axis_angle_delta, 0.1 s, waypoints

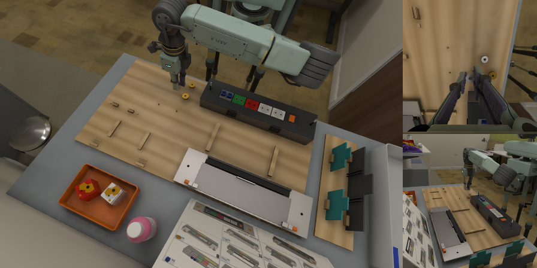R 504 -189 93, 0 -1 -100, -99 15 -1, 15. Base. Camera 920 -17 624, -42 -7 -90, -24 97 4

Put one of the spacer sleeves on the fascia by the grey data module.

position: -1.6 6.7 5.9; rotation: 0.49 0.31 -0.82 0.7; gripper: 1.0
base: 0.0 0.0 0.0
